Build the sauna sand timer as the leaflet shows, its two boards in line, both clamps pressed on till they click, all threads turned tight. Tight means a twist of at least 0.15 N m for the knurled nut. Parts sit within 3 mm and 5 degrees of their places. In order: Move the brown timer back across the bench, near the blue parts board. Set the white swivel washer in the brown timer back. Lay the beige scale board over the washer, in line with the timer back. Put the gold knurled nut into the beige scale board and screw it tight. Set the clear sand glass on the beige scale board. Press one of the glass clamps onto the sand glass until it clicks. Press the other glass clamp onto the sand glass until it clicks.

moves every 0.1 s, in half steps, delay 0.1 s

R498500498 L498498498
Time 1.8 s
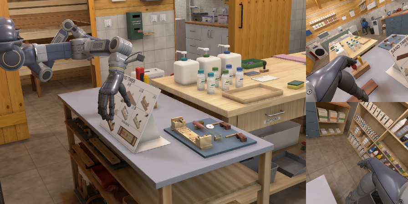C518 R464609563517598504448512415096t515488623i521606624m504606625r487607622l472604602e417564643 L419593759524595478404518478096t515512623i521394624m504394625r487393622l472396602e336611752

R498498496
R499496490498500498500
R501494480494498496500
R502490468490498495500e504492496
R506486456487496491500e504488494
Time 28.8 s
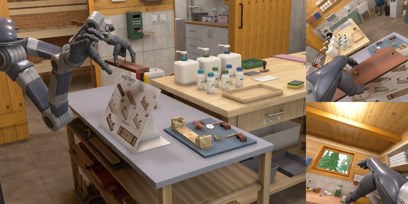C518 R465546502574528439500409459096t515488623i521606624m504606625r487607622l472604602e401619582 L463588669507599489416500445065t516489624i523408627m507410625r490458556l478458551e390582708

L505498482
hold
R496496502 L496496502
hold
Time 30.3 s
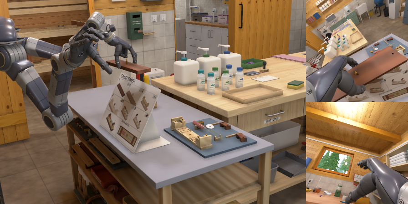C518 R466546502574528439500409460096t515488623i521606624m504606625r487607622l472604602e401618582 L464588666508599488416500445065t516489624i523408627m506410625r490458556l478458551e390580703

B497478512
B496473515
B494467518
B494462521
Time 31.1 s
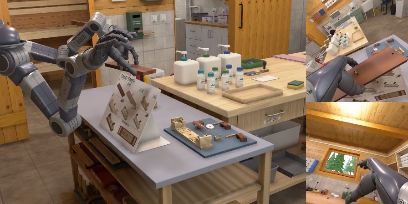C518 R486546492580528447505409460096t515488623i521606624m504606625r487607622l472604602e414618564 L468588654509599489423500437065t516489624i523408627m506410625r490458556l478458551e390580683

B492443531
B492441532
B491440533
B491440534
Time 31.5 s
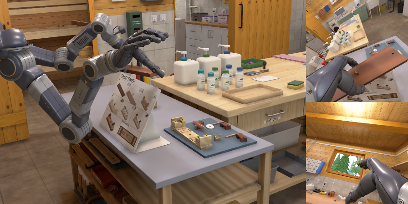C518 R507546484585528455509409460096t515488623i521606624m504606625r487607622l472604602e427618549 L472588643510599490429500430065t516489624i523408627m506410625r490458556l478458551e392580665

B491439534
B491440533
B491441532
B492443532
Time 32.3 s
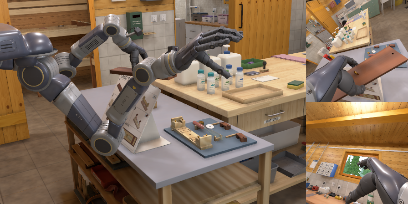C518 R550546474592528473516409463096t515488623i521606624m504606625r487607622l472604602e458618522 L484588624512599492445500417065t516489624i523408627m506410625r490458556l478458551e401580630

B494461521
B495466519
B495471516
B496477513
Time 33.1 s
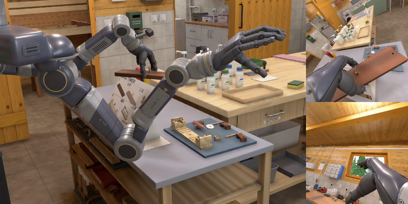C518 R571546473594528482520409465096t515488623i521606624m504606625r487607622l472604602e476618512 L491588616512599494453500412065t516489624i523408627m506410625r490458556l478458551e408580614

L496496498 B498496504
B496492507
B495488511
B494485515
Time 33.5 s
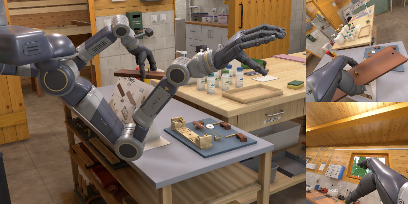C518 R572545475595527483520408465096t515488623i521606624m504606625r487607622l472604602e477618511 L491588616512599493454500411065t516489624i523408627m506410625r490458556l478458551e408580612

B492481518
B491478521
B490475524
B489471528
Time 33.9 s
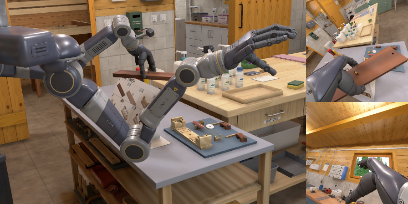C518 R579546477595528488522409466096t515488623i521606624m504606625r487607622l472604602e482618509 L490588614512599494459500409065t516489624i523408627m506410625r490458556l478458551e407580606

B487468531
B486465533
B486463536
B485460539
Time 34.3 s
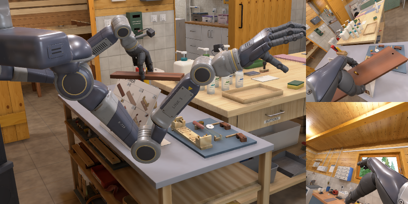C518 R590546483596528497525409468096t515488623i521606624m504606625r487607622l472604602e490618506 L489588611513599496468500405065t516489624i523408627m506410625r490458556l478458551e407580595

B483457541
B482454544
B482452547
B482450548
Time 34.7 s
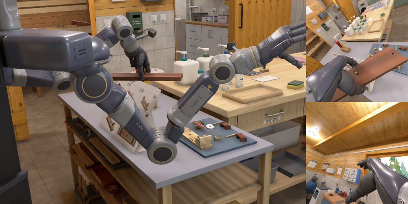C518 R604546494596528510529409472096t515488623i521606624m504606625r487607622l472604602e502618503 L487588608514599497480500402065t516489624i523408627m506410625r490458556l478458551e408580581

B481447550
B480445552
B479444554
B478442556
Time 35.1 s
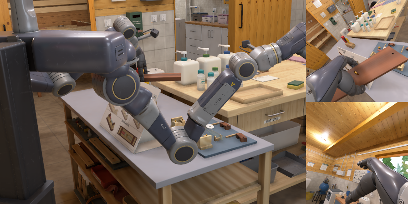C518 R619546509593528524533409477096t515488623i521606624m504606625r487607622l472604602e517618502 L486588603514599499496500400065t516489624i523408627m506410625r490458556l478458551e412580565

B478440557
B478439558
B478438559
B477437560
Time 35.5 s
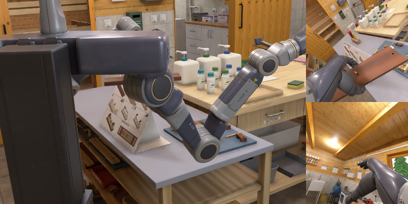C518 R633546528587528540537409483096t515488623i521606624m504606625r487607622l472604602e533618504 L485588597514599502513500401065t516489624i523408627m506410625r490458556l478458551e419580547

B477437561
B477436562
B476436562
B476436561
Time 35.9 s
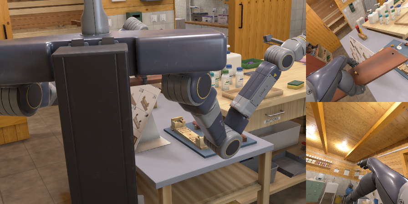C518 R644546551578528556539409490096t515488623i521606624m504606625r487607622l472604602e550618509 L485588591513599504532500405065t516489624i523408627m506410625r490458556l478458551e430580529

B477435561
B477435561
B477436561
B477437560
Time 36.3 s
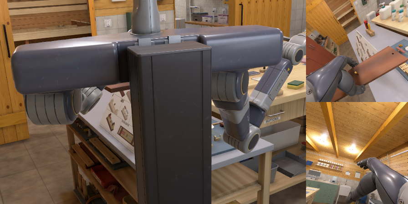C518 R650546576566528570541409498096t515488623i521606624m504606625r487607622l472604602e567618517 L487588585512599507549500413065t516489624i523408627m506410625r490458556l478458551e445580514

B478438560
B478439559
B478441557
B478442556
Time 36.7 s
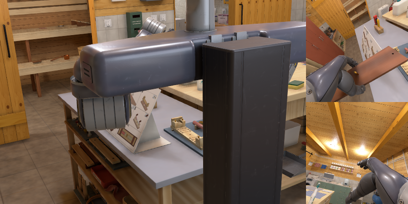C518 R652546601552528581540409505096t515488623i521606624m504606625r487607622l472604602e580618528 L490588580510599509565500424065t516489624i523408627m506410625r490458556l478458551e461580502

B479443554
B480445552
B481447551
B481449549
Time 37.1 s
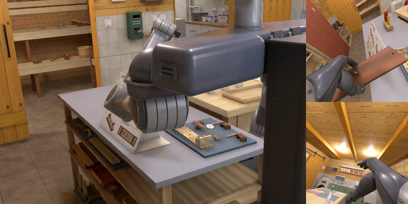C518 R649546624537528589539409512096t515488623i521606624m504606625r487607622l472604602e591618539 L493588576509599511576500436065t516489624i523408627m506410625r490458556l478458551e478580494

B481452547
B482454544
B484457542
B485459539
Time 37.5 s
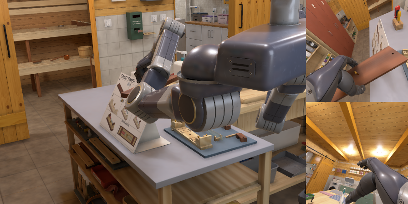C518 R644546643524528593537409518096t515488623i521606624m504606625r487607622l472604602e599618551 L496588573507599512585500447065t516489624i523408627m506410625r490458556l478458551e493580490

Lt500479497i501503500m499518498r500499500 B485462536
B486465534
B487468531
B489471528
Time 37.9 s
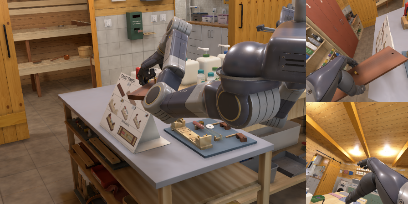C518 R637546658513528595534409522096t515488623i521606624m504606625r487607622l472604602e604618561 L499588571506599512591500458065t516489624i524408627m506410625r490457556l478458551e506580488

B490475525
B491478522
B492481518
B494484515
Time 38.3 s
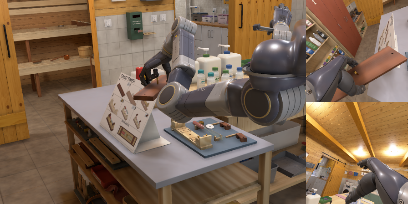C518 R632546667506528596532409524096t515488623i521606624m504606625r487607622l472604602e606618567 L501588569505599513594500465065t516489624i524408627m506410625r490457556l478458551e514580487

B495488512
B496492508
B498495505
hold
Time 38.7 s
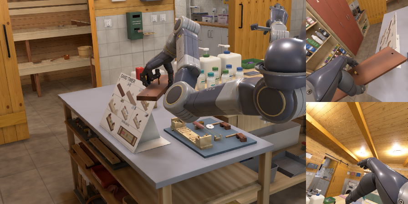C518 R629546672502528596532409526096t515488623i521606624m504606625r487607622l472604602e607618571 L502588569504599513595500469065t516489624i524408627m506410625r490457556l478458551e519580487

hold
hold
hold
hold
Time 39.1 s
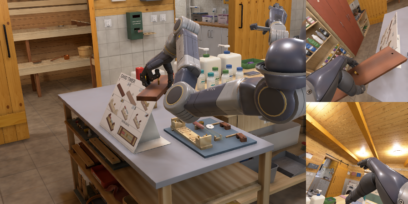C518 R629546672502528596531409526096t515488623i521606624m504606625r487607622l472604602e607618571 L502588569504599513595500469065t516489624i524408627m506410625r490457556l478458551e519580487

L502498496
R502506496e498508500 L500506496e500508502
R500520496e498524500 L500520496e500522502
R500536496e498536500 L500536496e500534502
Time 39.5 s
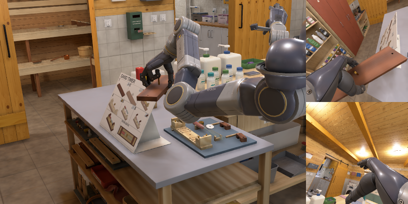C518 R629547672502528596531409526096t515488623i521606624m504606625r487607622l472604602e607619571 L502589569504599513595500469065t516489624i524408627m506410625r490457556l478458551e519580487

R500546496e498544496 L502546498e500544500
R502550496e500548494 L502550498i499503500e502548500
R502546496e500546496 L502544496e502546500
R502540496e498540500 L502538496e500540502
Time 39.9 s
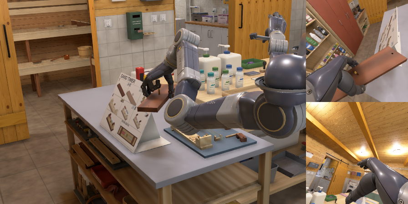C518 R629557672502528596531409526096t515488623i521606624m504606625r487607622l472604602e607629570 L502599569504599513595500469065t516489624i524408627m506410625r490457556l478458551e519590487

R502536496e498538500 L502538496e500538502
R500534496e498536502 L500534496e500536502
R500536498e498538502 L500536496e500536502
R500536498e498538502 L500536496e500538502
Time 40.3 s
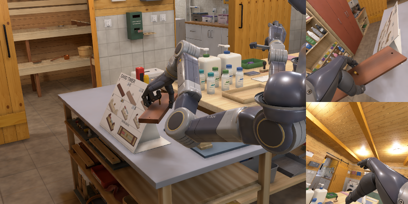C518 R629566672502528596531409526096t515488623i521606624m504606625r487607622l472604602e607638570 L502608569504599513595500469065t516489624i523408627m505410625r490457556l478458551e519599487

R502532496e498536504 L502532496e502536502
R502522496e498530508 L502522498e500526506
R502508496
L502498496
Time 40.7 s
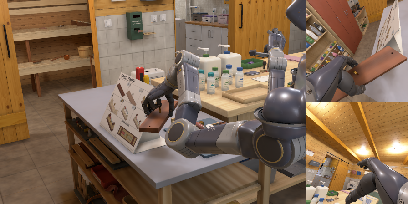C518 R629573672501528596531409526096t515488623i521606624m504606625r487607622l472604602e607646571 L502616569504599513595500469065t516489624i523408627m505410625r490457556l478458551e519607487

hold
hold
hold
L502512506
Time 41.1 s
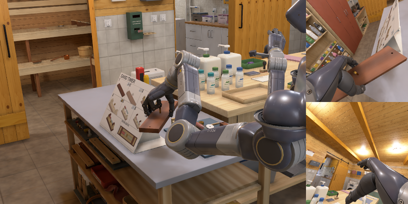C518 R629573672502528596531409526096t515488623i521606624m504606625r487607622l472604602e607646571 L502616568504599513595500469065t516489624i523408627m505410625r490457556l478458551e519607487

L507528516
L513550525
L516568533
L516580537
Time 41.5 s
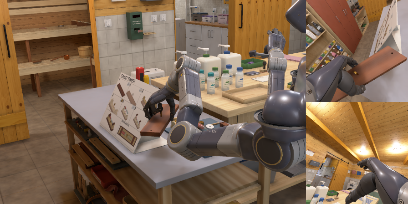C518 R629573672502528596531409526096t515488623i521606624m504606625r487607622l472604602e607646571 L503622572504599513595500469065t516489624i523408627m505410625r490457556l478458551e521610488

L516588537500502502500t499480497i499504501m501518497
R502498496 L514592535
L514594529
L511594521
